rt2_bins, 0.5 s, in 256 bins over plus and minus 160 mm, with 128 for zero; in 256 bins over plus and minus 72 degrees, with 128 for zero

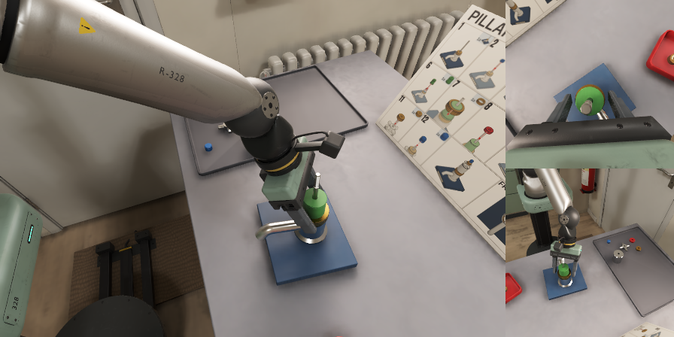R 674 -56 95, 35 -27 -90, -59 -81 1, 69. Base. Camera 527 -292 530, 13 63 -76, 95 -31 -9

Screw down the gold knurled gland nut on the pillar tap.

0 128 128 128 128 128 208 96 128 128 128
